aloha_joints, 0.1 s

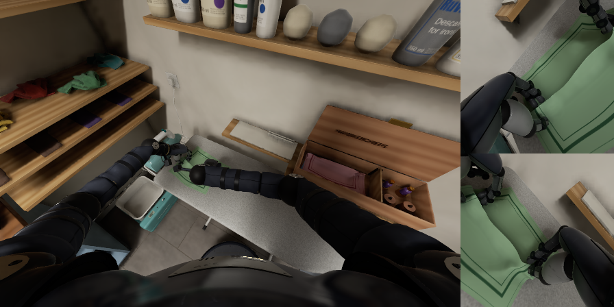R joints 44 -3 -86 74 7 -85 95, 483 99 924, 0 0 -100, 98 -22 0, 0, tips 15 36 125, 25 49 125, 6 50 126, -10 43 56, -22 42 51. L joints 34 36 -46 64 77 -46 -47, 584 248 895, 0 -1 -100, -66 75 -1, 24, tips 15 -27 125, 24 -66 126, 6 -66 126, -10 -40 67, -22 -39 59. Torso joints 902. Base. Head 0 54. Camera 122 0 1603, 58 0 -81, 0 -100 0
[0.598, 0.622, -0.806, 1.115, 1.348, -0.796, -0.815, 0.25, 0.015, -0.027, 0.125, 0.024, -0.066, 0.126, 0.006, -0.066, 0.126, -0.010, -0.040, 0.067, -0.022, -0.039, 0.059, 0.776, -0.046, -1.502, 1.297, 0.130, -1.485, 1.653, 0.00, 0.015, 0.036, 0.125, 0.025, 0.049, 0.125, 0.006, 0.050, 0.126, -0.010, 0.043, 0.056, -0.022, 0.042, 0.051, 0.902, 0.000, 0.000, 0.000, 0.000, 0.949]

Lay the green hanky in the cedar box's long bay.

[0.580, 0.628, -0.791, 1.116, 1.374, -0.781, -0.847, 0.15, 0.015, -0.032, 0.125, 0.024, -0.060, 0.126, 0.006, -0.061, 0.125, -0.010, -0.040, 0.067, -0.021, -0.039, 0.060, 0.777, -0.048, -1.501, 1.293, 0.131, -1.483, 1.651, 0.00, 0.016, 0.051, 0.120, 0.022, 0.043, 0.123, 0.006, 0.043, 0.123, -0.010, 0.043, 0.056, -0.022, 0.042, 0.051, 0.902, 0.000, 0.000, 0.000, 0.001, 0.949]
